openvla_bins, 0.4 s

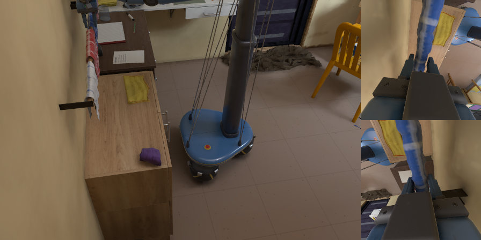R -478 -589 1800, -1 71 71, -98 12 -13, 39. L -448 -480 1676, -1 71 70, 98 -12 13, 36. Base. Camera 2124, 1 -71 -71

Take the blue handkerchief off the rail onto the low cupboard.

128 128 127 128 127 127 89 128 128 128 128 128 128 82 128 128 128
